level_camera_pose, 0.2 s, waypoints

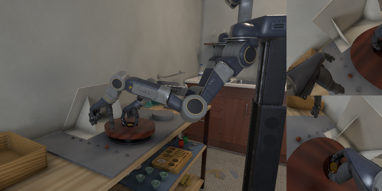R -65 376 1055, 1 100 0, -95 1 32, 33, tips 13 22 124, 24 71 125, 6 70 124, -10 41 59, -22 40 53. L -178 318 894, 0 100 0, 85 0 -53, 92, tips 15 7 124, 24 -101 126, 6 -101 125, -10 -40 66, -22 -39 60. Base. Camera 455, 0 20 98, 100 -1 0
R484594514501600500405501532033t500500500i500500500m500500500r500500500l500500500 L455580473500600500585500447092t500500500i500500500m500500500r500500500l500500500 B500500500

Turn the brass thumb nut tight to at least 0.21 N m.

R484592514501600499401501515037t502498500i500501500m500502500r500500504l500499502 L455580473500600500585500447094r500499500l501500499 B500499500
